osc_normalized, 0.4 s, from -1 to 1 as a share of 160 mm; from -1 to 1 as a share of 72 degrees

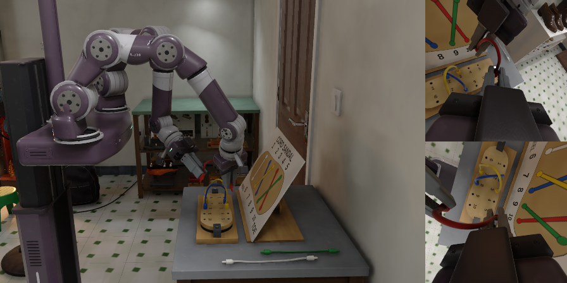R 482 -73 969, -2 41 -91, 85 49 20, 12. L 391 -73 1003, 60 -54 -59, -56 -81 16, 12. Base. Camera 428 -1221 1433, 0 96 -27, 100 -1 -1

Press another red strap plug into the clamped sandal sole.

[-0.019, 0.125, -0.219, 0.104, 0.196, 0.024, 0.99, 0.024, -0.031, -0.432, 0.005, -0.178, 0.001, 1.00, 0.000, 0.000, 0.000]
